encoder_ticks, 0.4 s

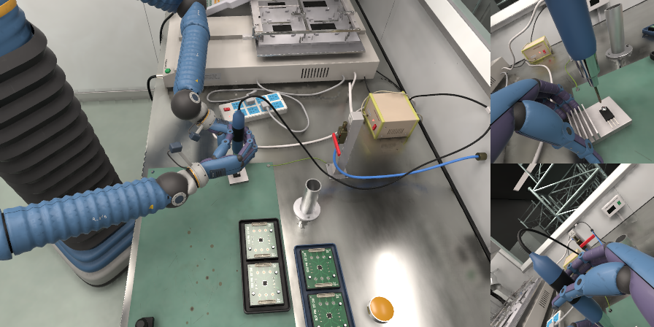R joints 71 12 -103 80 59 20 103, 663 337 210, -42 91 0, 91 42 0, 28, tips 14 19 146, 22 62 143, 5 62 143, -10 63 138. L joints 20 55 -46 118 5 -82 114, 621 362 23, 33 -14 -94, -57 -82 -8, 76, tips 15 12 142, 23 -78 142, 6 -80 142, -10 -80 138. Torso joints 460. Camera 1083 -108 877, -40 45 -80, 75 66 0
2851,2182,879,2958,2718,2273,3224,28,14,19,146,22,62,143,5,62,143,-10,63,138,2272,2668,1520,3387,2103,1110,3348,76,15,12,142,23,-78,142,6,-80,142,-10,-80,138,460

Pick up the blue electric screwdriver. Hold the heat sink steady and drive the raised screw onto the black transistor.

2852,2182,876,2956,2717,2277,3225,12,17,56,143,20,39,133,6,50,138,-10,54,135,2272,2668,1520,3388,2103,1110,3348,72,15,10,144,23,-78,142,6,-73,142,-10,-74,138,461
